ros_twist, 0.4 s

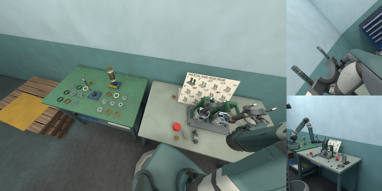R 591 -116 321, 93 36 -4, 36 -93 0, 25, tips 14 20 124, 14 76 125, 6 45 63. Base. Head 40 55. Camera -3 219 842, 44 37 -82, 64 -77 0

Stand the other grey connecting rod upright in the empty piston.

twist: {linear: {x: 0.036, y: 0.017, z: -0.047}, angular: {x: 0.01, y: -0.01, z: 0.05}}
gripper: {position: 0.010}
thumb: {thumb_x: 0.000, thumb_y: 0.000, thumb_z: 0.000}
index: {index_x: 0.000, index_y: 0.000, index_z: 0.000}
middle: {middle_x: 0.000, middle_y: 0.000, middle_z: 0.000}
cmd_vel: {linear: {x: 0.000, y: 0.000}, angular: {z: 0.000}}
head: {pan: 0.00, tilt: 0.00}
